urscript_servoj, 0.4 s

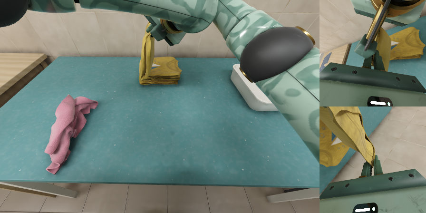R joints 112 -4 -55 25 97 -66 -122, 815 23 269, 58 59 -57, 3 68 73, 8. L joints 138 -5 -114 74 102 -111 87, 685 25 271, 77 45 -46, -3 -69 -72, 8. Torso joints 169. Base. Head 0 49. Camera 226 0 417, 66 0 -75, 0 -100 0
servoj([1.9587, -0.0721, -0.9615, 0.4352, 1.6996, -1.1514, -2.1256]) # right
rq_move(237) # right
servoj([2.4141, -0.0904, -1.9857, 1.2883, 1.7888, -1.9307, 1.5128]) # left
rq_move(237) # left
set_torso([0.169])
set_base([0.000, 0.000, 0.0000])
set_head([-0.0008, 0.8509])

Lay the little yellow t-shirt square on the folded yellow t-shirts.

servoj([1.9570, -0.0687, -0.9634, 0.4455, 1.6975, -1.1514, -2.1203]) # right
rq_move(242) # right
servoj([2.4164, -0.0892, -1.9864, 1.2923, 1.7901, -1.9322, 1.5178]) # left
rq_move(242) # left
set_base([0.025, -0.018, 0.0393])
set_head([-0.0019, 0.8513])
